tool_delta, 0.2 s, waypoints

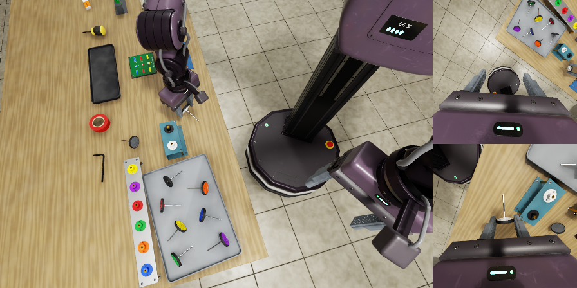R -103 617 375, 0 100 0, -61 0 -79, 39. L 190 385 58, -16 99 -2, -71 -10 69, 83. Camera 703, -1 92 38, 100 1 0

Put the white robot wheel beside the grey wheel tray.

R549503498500500498490 L498509518494504516495
